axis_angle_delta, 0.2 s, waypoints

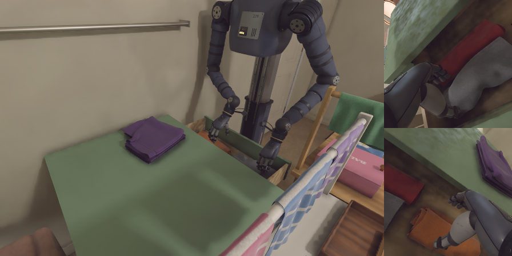R 264 23 776, -7 3 -100, 99 -7 -7, 91, tips 15 -6 124, 21 100 125, 4 100 125, -13 100 122, -27 100 104. L 223 302 745, -14 7 -99, -99 0 14, 69, tips 15 -5 125, 21 -88 126, 4 -89 126, -12 -90 122, -27 -90 109. Base. Camera 1039 646 1441, -56 -64 -53, -76 65 3

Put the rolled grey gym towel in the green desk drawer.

right position: 0.0 0.0 0.0; gripper: 9.1; thumb: 0.0 0.0 0.0; index: 0.0 0.0 0.0; middle: 0.0 0.0 0.0; ring: 0.0 -0.1 0.0; little: 0.0 0.0 0.0
left position: 0.4 -0.8 2.1; rotation: -0.45 -0.88 0.16 3.0; gripper: 6.6; thumb: 0.0 -0.2 0.0; index: 0.0 0.1 0.0; middle: 0.0 0.3 0.0; ring: 0.0 0.3 0.0; little: 0.0 0.4 0.1
base: 0.0 0.0 0.0
